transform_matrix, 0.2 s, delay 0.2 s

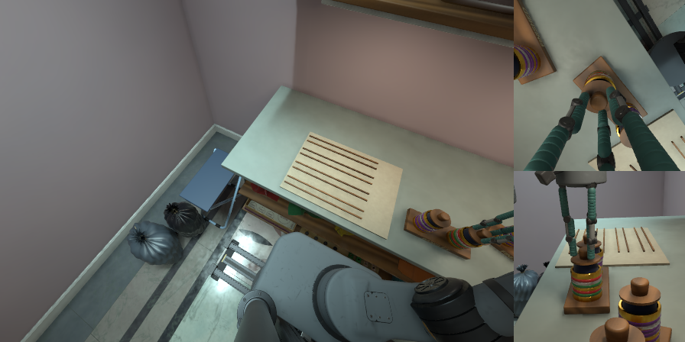R 478 -391 134, -1 0 -100, -100 -4 1, 35. Base. Camera -3 201 788, 43 24 -87, 49 -87 0
matrix: 0.041 -0.999 -0.008 0.478 -0.999 -0.041 0.003 -0.391 -0.003 0.008 -1.000 0.134; gripper: 0.035
base: 0.000 0.000 0.000

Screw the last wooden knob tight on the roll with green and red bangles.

matrix: -0.182 -0.983 -0.006 0.478 -0.983 0.182 0.002 -0.391 -0.001 0.006 -1.000 0.134; gripper: 0.021
